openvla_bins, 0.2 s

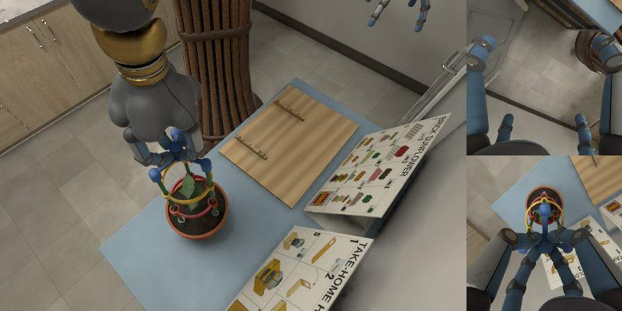R -108 -15 484, 1 51 86, 83 48 -29, 20, tips 0 -19 179, 21 0 179, 1 21 179, -19 0 178. L 580 -523 959, 0 51 86, -83 48 -28, 195, tips 0 110 179, 110 0 179, 0 -110 179, -110 0 179. Base. Camera 859, 0 -51 -86

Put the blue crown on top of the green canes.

128 130 131 128 128 128 7 128 128 128 128 128 128 128 128 128 128 128 128 128 128 128 128 128 128 255 128 128 128 128 128 128 128 128 128 128 128 128 128 128 128
